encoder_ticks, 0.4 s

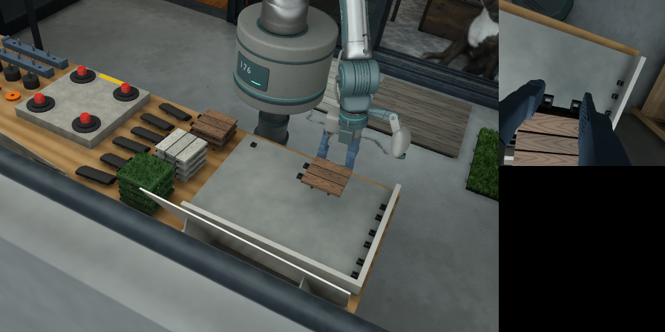R joints -55 45 90 9 41 31, 366 531 129, -4 11 -99, -30 95 12, 56. Torso joints 282. Base. Camera 1194 925 919, -55 -47 -68, -71 70 8
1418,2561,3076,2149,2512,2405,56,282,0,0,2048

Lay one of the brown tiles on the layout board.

1418,2559,3077,2148,2511,2406,46,282,-32,83,2047
